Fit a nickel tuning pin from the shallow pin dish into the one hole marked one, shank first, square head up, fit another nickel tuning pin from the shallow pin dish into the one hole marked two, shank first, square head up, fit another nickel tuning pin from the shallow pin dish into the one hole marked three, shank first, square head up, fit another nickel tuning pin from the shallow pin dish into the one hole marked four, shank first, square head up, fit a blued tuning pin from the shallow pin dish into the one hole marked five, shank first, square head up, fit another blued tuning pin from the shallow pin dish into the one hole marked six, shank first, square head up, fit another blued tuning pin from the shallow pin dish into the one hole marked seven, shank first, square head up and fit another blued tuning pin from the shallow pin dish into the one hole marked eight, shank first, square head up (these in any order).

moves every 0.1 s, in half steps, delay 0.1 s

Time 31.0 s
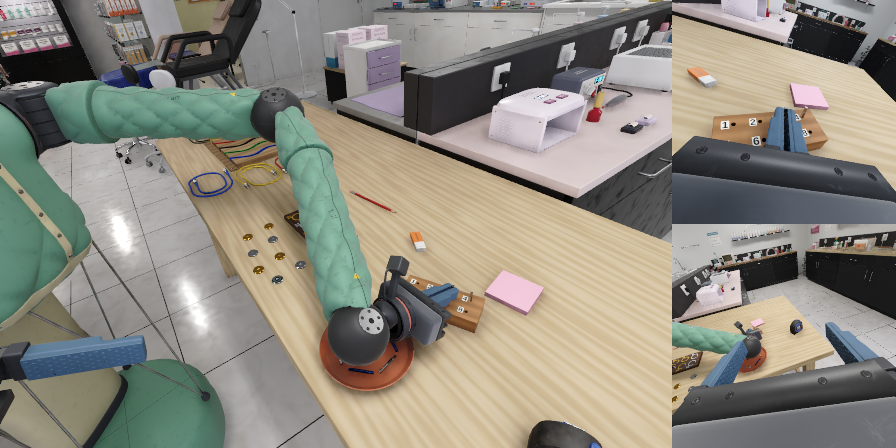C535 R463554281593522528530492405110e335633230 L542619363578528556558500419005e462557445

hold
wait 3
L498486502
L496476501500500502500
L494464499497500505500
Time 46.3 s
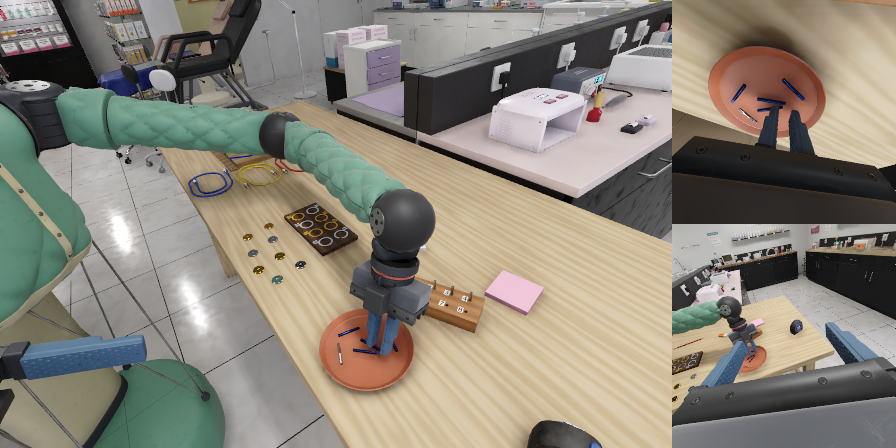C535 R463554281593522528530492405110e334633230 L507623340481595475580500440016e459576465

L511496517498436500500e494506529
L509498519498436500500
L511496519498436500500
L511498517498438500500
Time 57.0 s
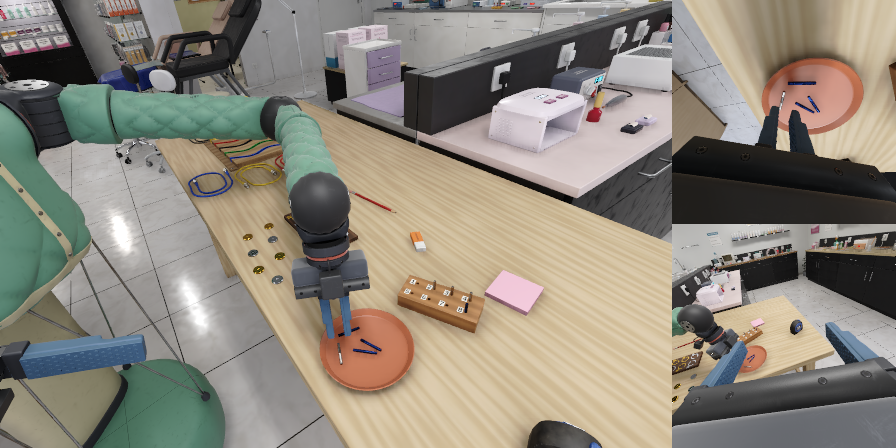C535 R463554281593522528530492405110e334633231 L491618343504595469599500510016e457571481

L494522501
L498510500498500500500
hold
hold
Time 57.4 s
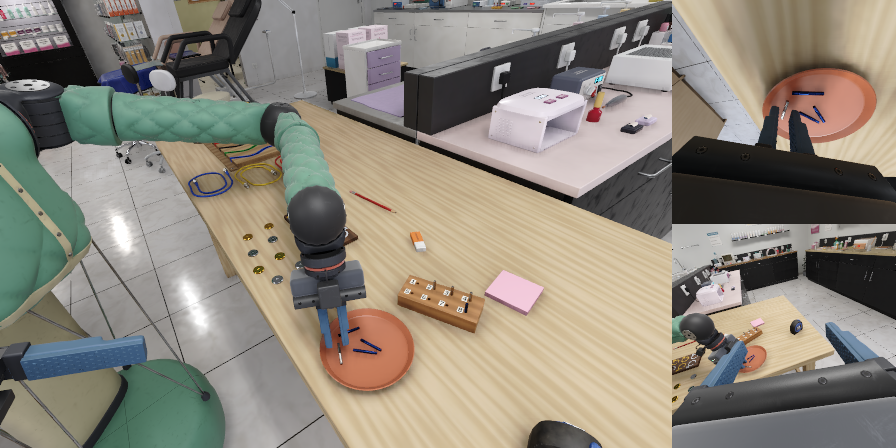C535 R463554281593522528530492405110e334633231 L490623343504594466599500512016e456576483

L498496502
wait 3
L498500500
L500504498
L500508498
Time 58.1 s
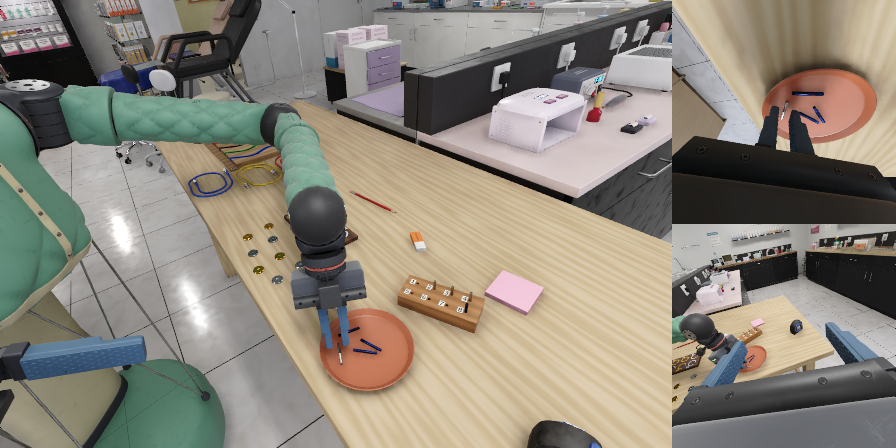C535 R463554281593522528530492405110e334633231 L490623342504594466599500511016e456576484

L500508500
L500506500
L500506502
L498506502
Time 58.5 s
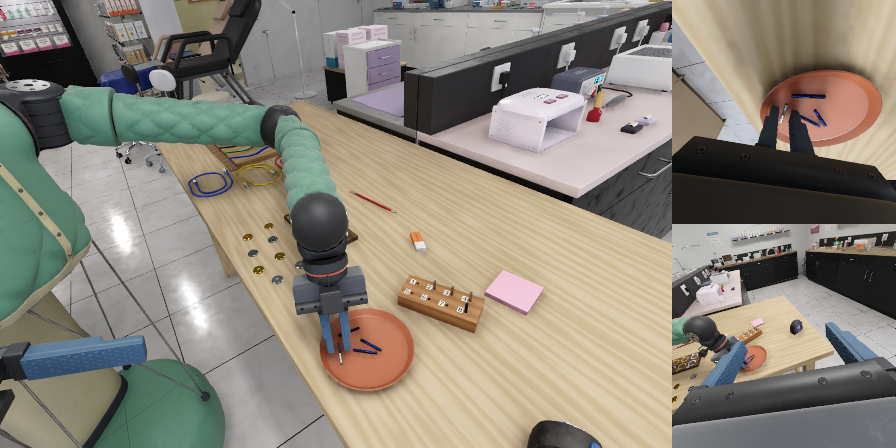C535 R463554281593522528530492405110e334633231 L490625342504594466599500511016e456577483

hold
hold
L498498502500500500484
hold
hold
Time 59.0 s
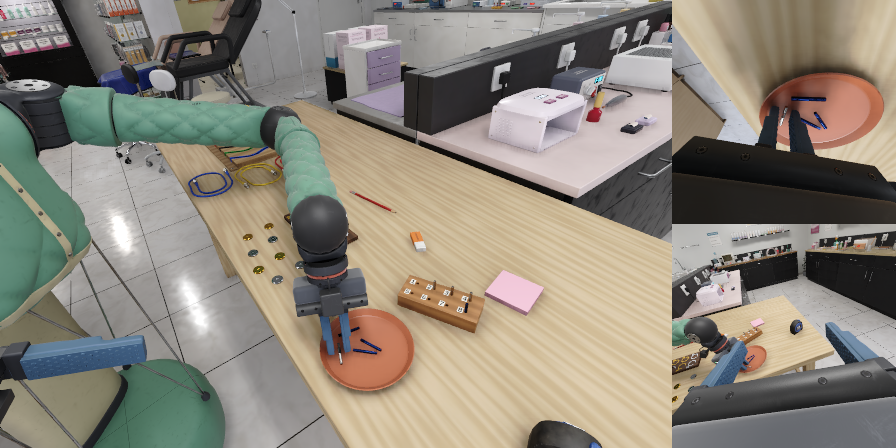C535 R463554281593522528530492405110e334633231 L490626342504594466599500511016e456578483

hold
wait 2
L498486502
L498472502502500500500
L503454506506504499500e511470482
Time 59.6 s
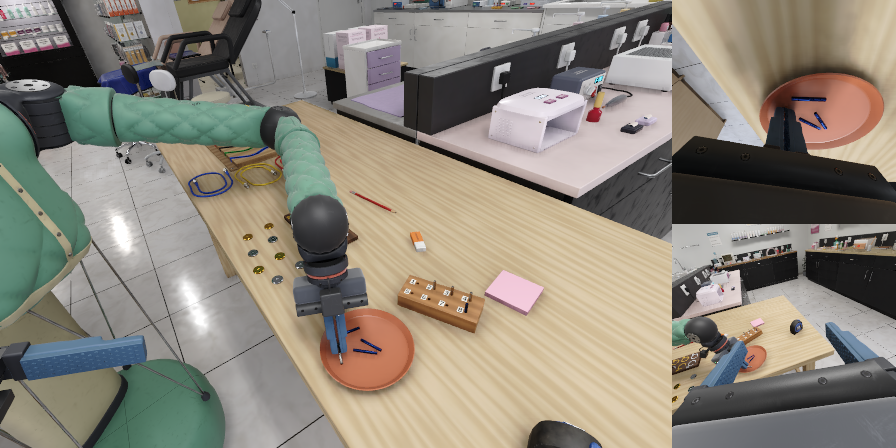C535 R463554281593522528530492405110e334633231 L490626342504594466599500512004e456577483

L507442509512508500500e516454473
L519436517525516502500
L528440524535524501500
L535456529544530499500
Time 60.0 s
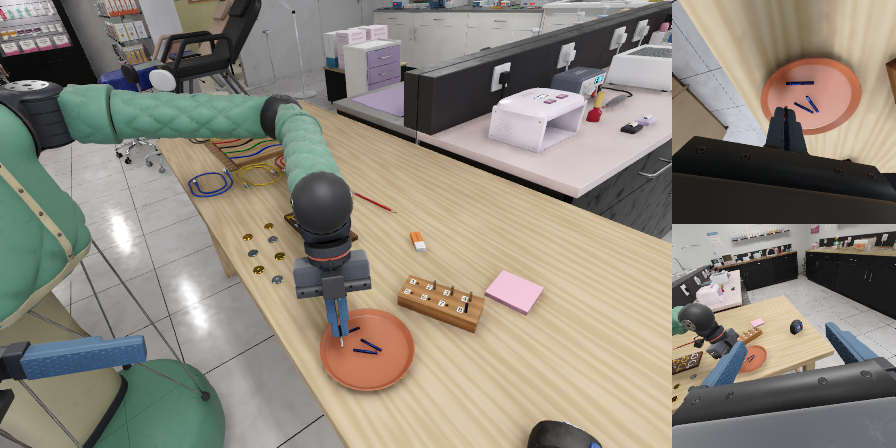C535 R463554281593522528530492405110e334633230 L493615344502597475600500505004e458568479

L540472534552534496500
L542486536553536492500
L542492538553536488500e510438423
L545496540554536483500
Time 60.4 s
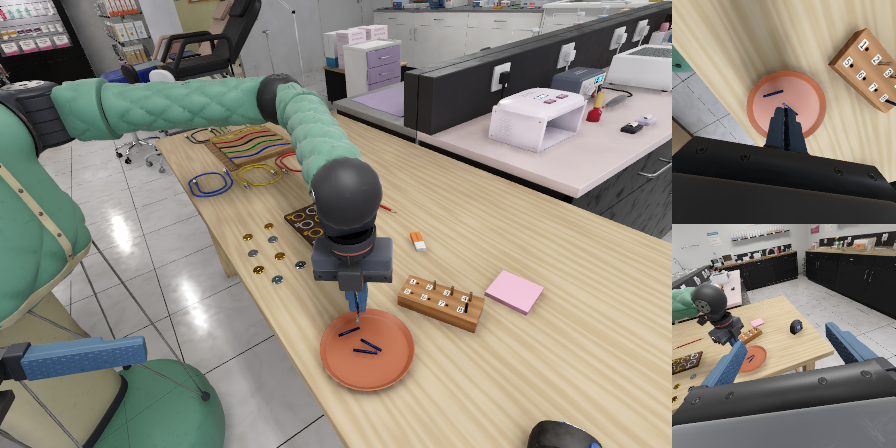C535 R463554281593522528530492405110e334633230 L501609350502600509598500481004e462553466

L544496538552536482500
L542496536551536478500e500436433
L542496538549536474500e496420438
L544494538546538471500e494430448
